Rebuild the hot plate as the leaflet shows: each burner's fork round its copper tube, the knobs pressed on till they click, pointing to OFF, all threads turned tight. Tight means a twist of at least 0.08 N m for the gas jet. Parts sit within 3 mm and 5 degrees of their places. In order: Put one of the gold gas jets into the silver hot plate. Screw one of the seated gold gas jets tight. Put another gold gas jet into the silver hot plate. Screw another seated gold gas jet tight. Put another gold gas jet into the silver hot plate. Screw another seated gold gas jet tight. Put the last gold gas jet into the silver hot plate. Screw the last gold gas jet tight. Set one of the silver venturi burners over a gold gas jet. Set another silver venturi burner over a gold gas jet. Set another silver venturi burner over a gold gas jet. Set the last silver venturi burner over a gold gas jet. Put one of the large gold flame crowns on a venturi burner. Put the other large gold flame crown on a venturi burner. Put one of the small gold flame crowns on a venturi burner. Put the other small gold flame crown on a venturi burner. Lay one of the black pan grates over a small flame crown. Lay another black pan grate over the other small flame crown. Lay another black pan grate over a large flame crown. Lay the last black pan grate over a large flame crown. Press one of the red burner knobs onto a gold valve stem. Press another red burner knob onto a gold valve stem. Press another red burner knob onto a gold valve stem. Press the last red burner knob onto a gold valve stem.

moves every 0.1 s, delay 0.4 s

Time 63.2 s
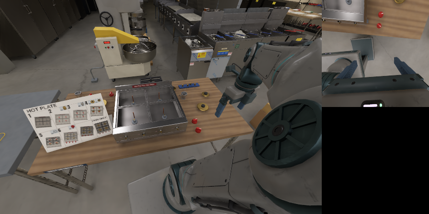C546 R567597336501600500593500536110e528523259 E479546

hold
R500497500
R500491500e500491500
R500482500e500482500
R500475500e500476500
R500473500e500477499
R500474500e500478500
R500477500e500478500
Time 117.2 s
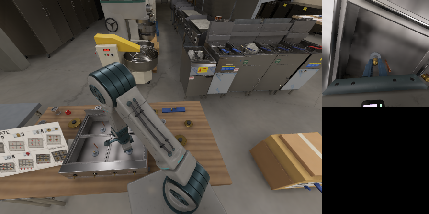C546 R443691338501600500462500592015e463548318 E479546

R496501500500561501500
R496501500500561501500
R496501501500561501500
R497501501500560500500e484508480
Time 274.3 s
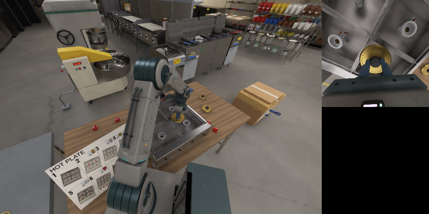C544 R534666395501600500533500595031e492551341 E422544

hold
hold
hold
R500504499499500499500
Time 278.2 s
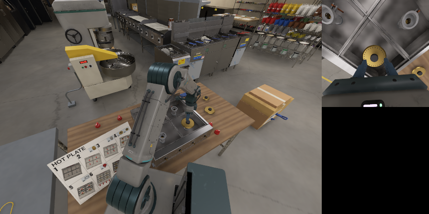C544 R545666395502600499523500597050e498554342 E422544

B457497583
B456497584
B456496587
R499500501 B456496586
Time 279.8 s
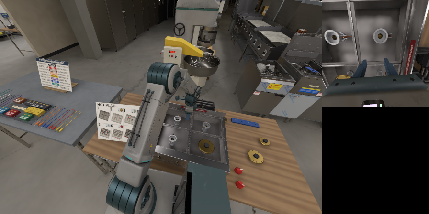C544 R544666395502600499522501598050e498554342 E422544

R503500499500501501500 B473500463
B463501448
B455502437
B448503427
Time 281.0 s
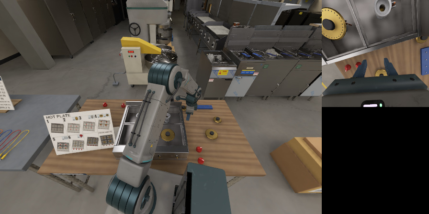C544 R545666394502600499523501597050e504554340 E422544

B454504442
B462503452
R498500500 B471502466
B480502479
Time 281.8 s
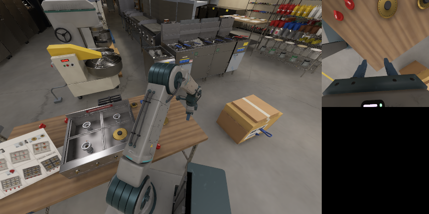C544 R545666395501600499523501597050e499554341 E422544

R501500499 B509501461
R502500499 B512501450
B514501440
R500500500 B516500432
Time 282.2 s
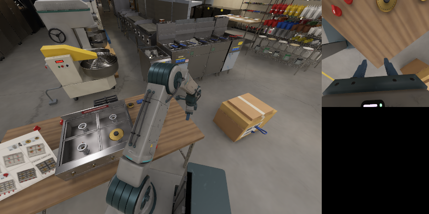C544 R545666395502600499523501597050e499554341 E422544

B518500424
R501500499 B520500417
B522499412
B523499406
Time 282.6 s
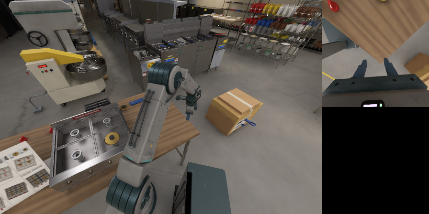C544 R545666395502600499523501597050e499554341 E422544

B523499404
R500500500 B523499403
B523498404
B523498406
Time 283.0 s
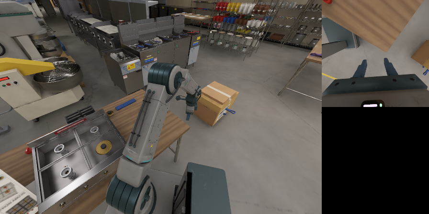C544 R545666395502600499523501597050e500554341 E422544

B521498411
B520499419
B518499426
B516499435
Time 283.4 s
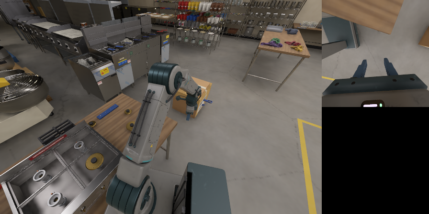C544 R545666395502600499523501597050e500554341 E422544

R499500500 B514499443
B511499456
R499500501 B509500468
B505500480
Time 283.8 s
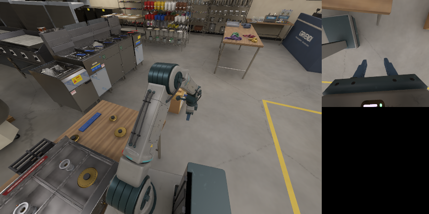C544 R545666395502600499523501597050e500554341 E422544

hold
R499500500
hold
hold
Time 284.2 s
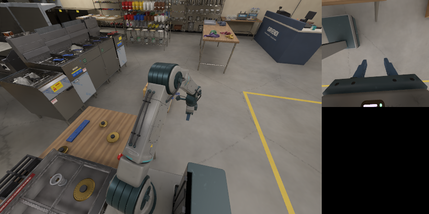C544 R545666395502600499523501597050e499554342 E422544

hold
hold
hold
hold
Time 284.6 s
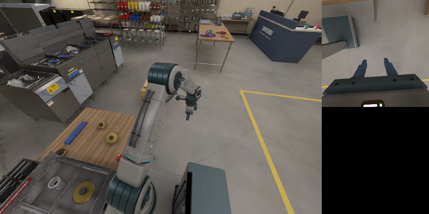C544 R545666395502600499523501597050e498554342 E422544

E508501
E531504
E563507
E599511
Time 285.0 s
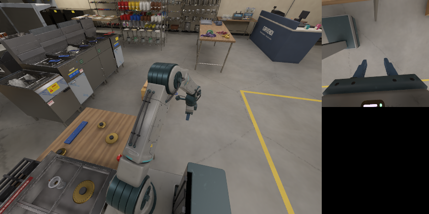C544 R545666395502600499523501597050e498554342 E422544

E628515
E647517
E652518
E644517
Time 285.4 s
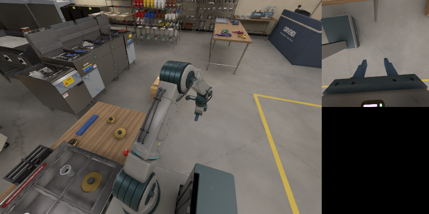C545 R575666382501600499541501591050e519554339 E433546

E623514
E590511
E553506
hold
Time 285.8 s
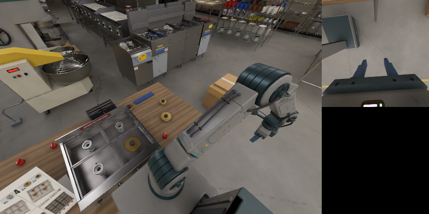C549 R646664311500600498585501552050e576552307 E468550

hold
hold
hold
hold
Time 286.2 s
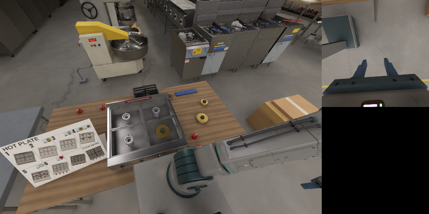C551 R663664262500600498597501524050e594552279 E485552

hold
R486504523500499500500
R472508546500497500500
R462510561500496500500
R462510559500496500500
R464511557500497500500
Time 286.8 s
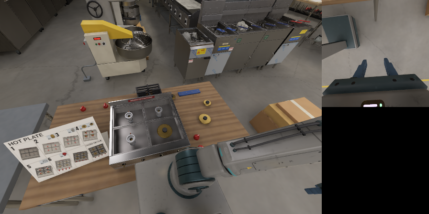C551 R663664261500600498597501523050e594551280 E486552

R464511558500497500500
R463511559500497501500
R463510558501496501500
R463510558501496500500
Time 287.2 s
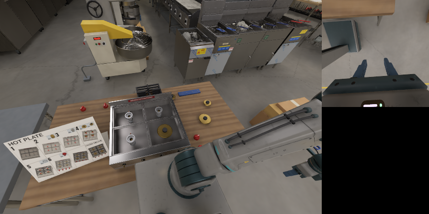C551 R651667281500600498596500527050e589546288 E486552

R463510558500496500500
R463510559500497500500
R464511558500497500500e482504535
R464511557501497500500e481506535
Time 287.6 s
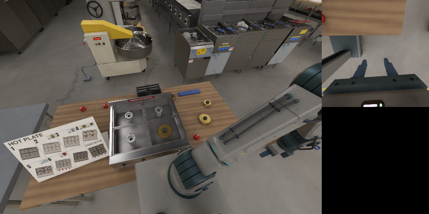C551 R635672308500600499595500532050e580543303 E486552

R463511558501496501500
R464510559501496500500
R464510558500496500500
R463510558500497500500
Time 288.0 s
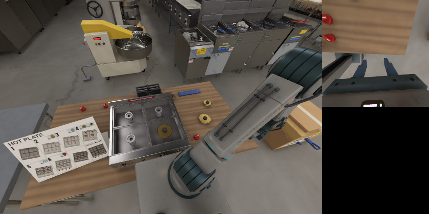C551 R620677331501600499593500537050e573545317 E486552

R463510558500497500500
R464511558501497500500
R465512556501496500500
R469516549
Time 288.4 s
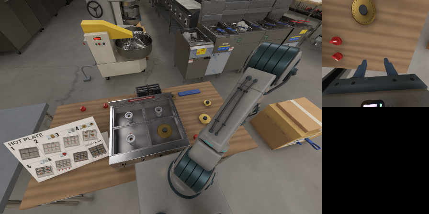C551 R606681355501600499591500542050e565549330 E486552

R476519538500497500500
R487515521
R495506508
hold
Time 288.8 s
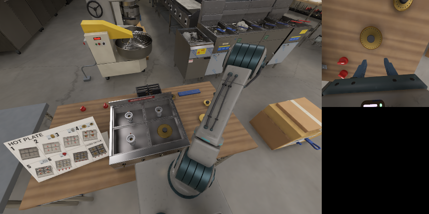C551 R592685378501600500589500546050e556555343 E486552

hold
hold
hold
hold
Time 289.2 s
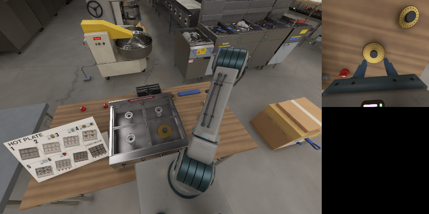C551 R587690386501600499588500547050e554559347 E486552

R501500499
R502500499
hold
hold
hold
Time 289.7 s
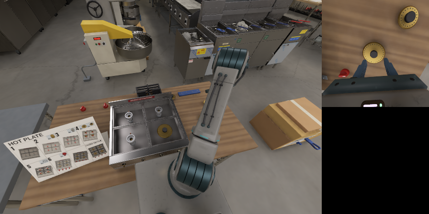C551 R587690386501600500588500547050e554559346 E486552

R498511499
R497523498500500501500
R496530497
R497529498
R497526498e504518510
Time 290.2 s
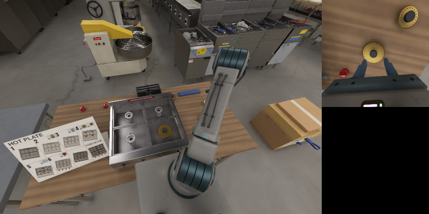C551 R588690385501600500588499547050e555560347 E486552

R498523499e503516509
R499517499e503512506
R500511500e503508503
Re501504501
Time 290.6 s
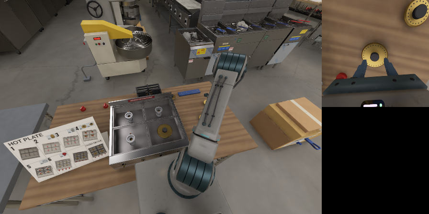C551 R586702384500600499588500547050e558568351 E486552

hold
R500499500501500500460
R500500500500500500460
R500500500500500500461
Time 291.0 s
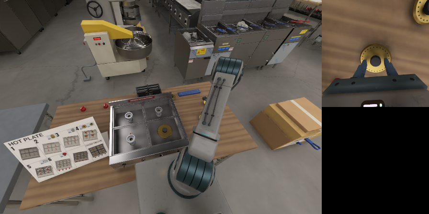C551 R586708384500600500588500547050e559572352 E486552

hold
hold
hold
hold
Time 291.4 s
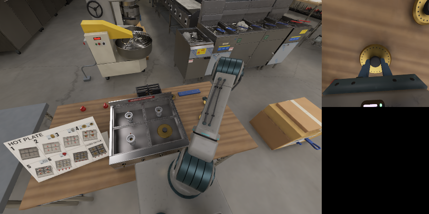C551 R586708384500600500588500547031e559571352 E486552

hold
R499500500
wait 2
R499479500500499500500
R499456500500498500500
R501436501500496500500
R499432499500494500500
R490434496500491500500
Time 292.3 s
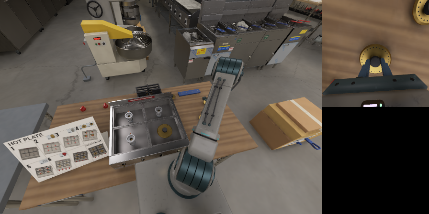C551 R586708384500600500588500547031e558570352 E486552

R478439491500487500500
R461452484500483500500e470460470
R449465479500479500500
R441478475500477500500
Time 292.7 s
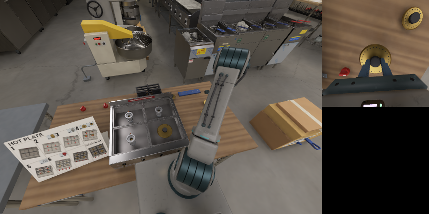C551 R585684384500600500585500553031e552552341 E486552

R439484474500476499500
R437490474499477500500
R436493475499477500500
R437496474500477500500
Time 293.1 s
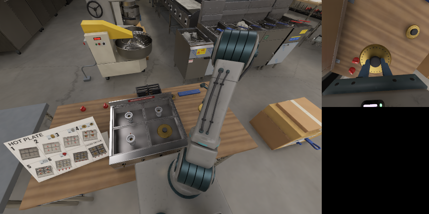C551 R569667378500600500569500572031e540537329 E486552

R437497473500477500500
R437499473500478500500
R437500475499478500500
R437501474499478500500
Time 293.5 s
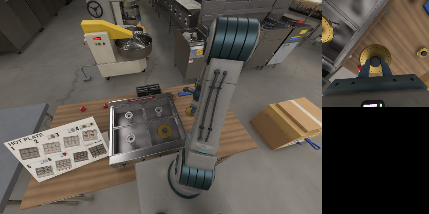C551 R544663368501600500542500591031e529530320 E486552

R438501474499477500500
R438502474500477501500
R437503474500478501500
R437502474500478500500
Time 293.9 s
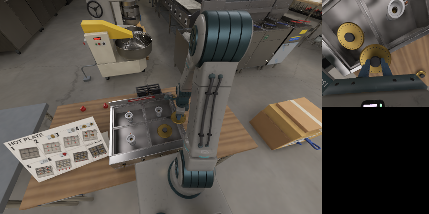C551 R518663358501600500512500599031e519527314 E486552

R437502473499478500500
R437502474499478500500e469505496
R438503474499478501500e468507496
R437502475500478501500
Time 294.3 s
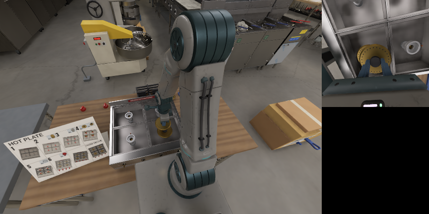C551 R493665347501600500481500598031e509527312 E486552

R439503475500478501500
R448508479500481500500
R461514483499486500500
R479511491499493500500
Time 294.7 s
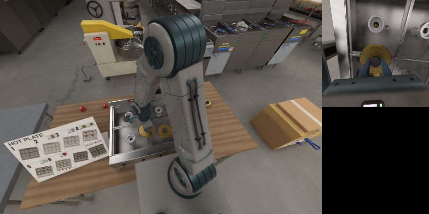C551 R468666337501600499451501587031e496529310 E486552

R493504497
hold
hold
hold
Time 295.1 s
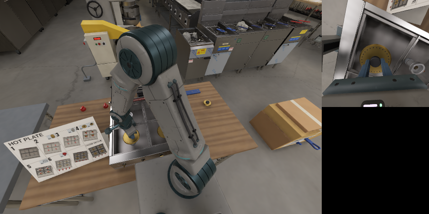C551 R449670329502600499432502573031e485534312 E486552

hold
hold
R501498501
hold
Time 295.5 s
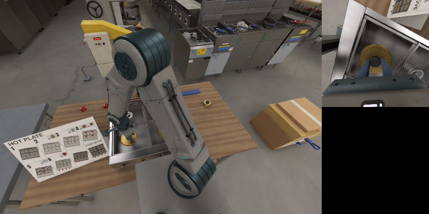C551 R448671329502600499432502573031e485534312 E486552

hold
hold
R500503504501500500500
R501508508502499500500
R501511507502499500500
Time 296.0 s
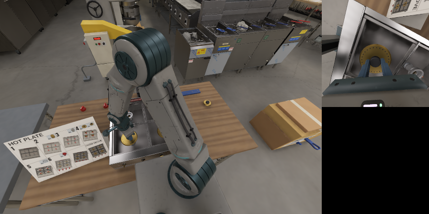C551 R448671330502600499432502573031e485534312 E486552

R500511503
R500510500
R501509500
R500505500
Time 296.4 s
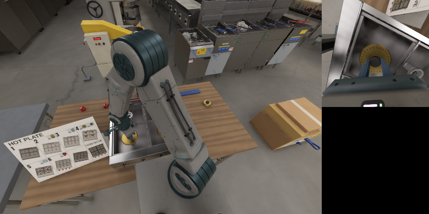C551 R448674332502600501431501572031e483536313 E486552

hold
R500500500
hold
hold
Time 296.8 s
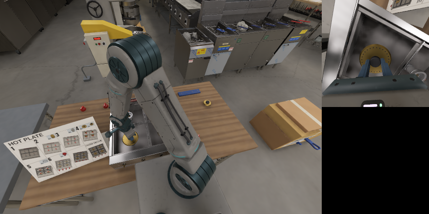C551 R448677332502600501431500572031e480538315 E486552

R500501500500500500519
hold
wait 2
R501495499
R500487499
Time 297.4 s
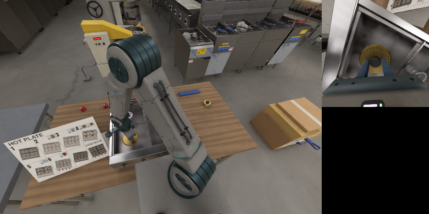C551 R448678332502600501431500572050e480539315 E486552

R500475499
R499464500
R500466500
R500481500
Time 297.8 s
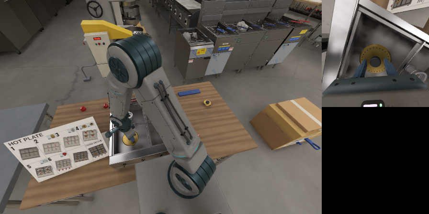C551 R448677332502600501431500572050e480538315 E486552

hold
hold
R500500500
R502497502500502500500
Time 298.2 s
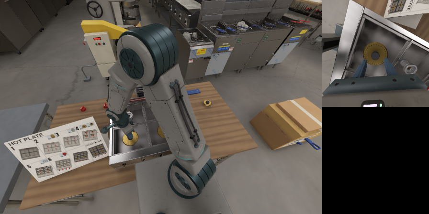C551 R448664332501600501431500573050e488532310 E486552

R510488516500508500500
R520479533501515500500
R530480548501521500500
R535489554500524501500
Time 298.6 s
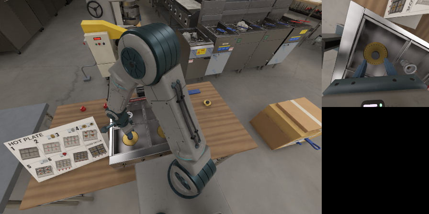C551 R448664332502600501432500573050e490531309 E486552

R537496558500526501500
R537498560500526501500
R537498559500525500500
R537499559500525500500
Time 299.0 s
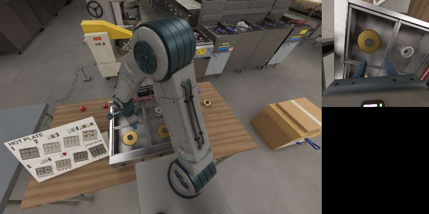C551 R459657348502600501453500588050e498529311 E486552

R537499559501525500500
R538499559501525500500
R538500559501525500500
R537501559500525501500e505520529
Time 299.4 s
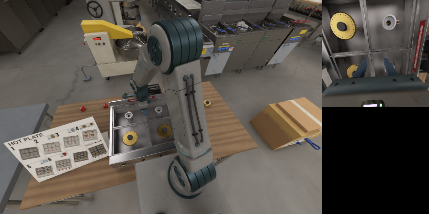C551 R474656372501600500487500599050e503532320 E486552

R537501559500525501500e505522530
R536502559501525500500
R537503559501525500500
R537505558500525500500
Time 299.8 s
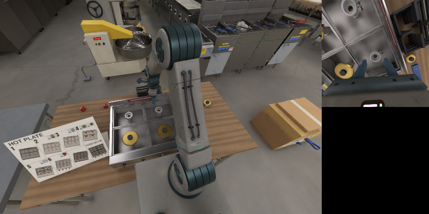C551 R489656395501600500522499598050e506539331 E486552

R537507558500525501500
R537511558501525501500
R536517557501525500500
R533524553500525500500
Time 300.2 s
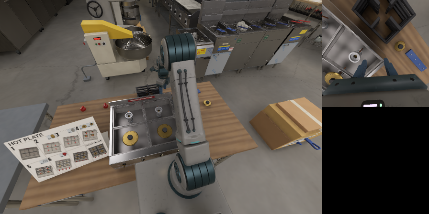C551 R504657419501600500554499584050e509550345 E486552

R524540539500520500500
R515554524501515500500
R506560510501509500500
R501555503501505500500
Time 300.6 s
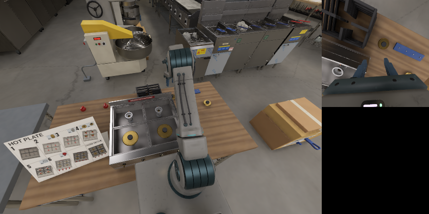C551 R519664441501600500580500560050e514571360 E486552

R499535500
R499514500
hold
hold
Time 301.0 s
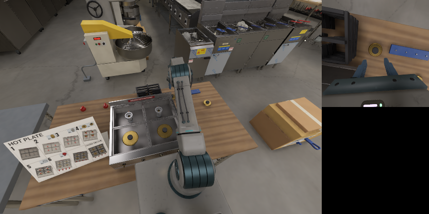C551 R523686447501600500588500547050e517590367 E486552

hold
hold
hold
R499500499
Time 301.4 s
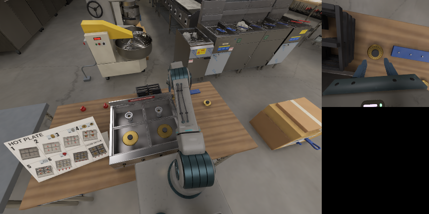C551 R523689447501600500588499547050e517592368 E486552

hold
hold
hold
R501512500
R500524500500501501500
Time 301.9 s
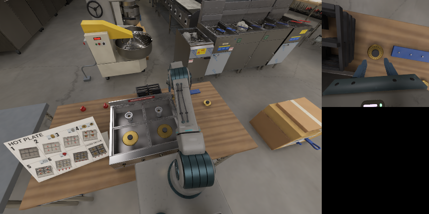C551 R523689447501600500588499547050e517592368 E486552

R500533500
R500531501
R500528500
R500525500
R500518500
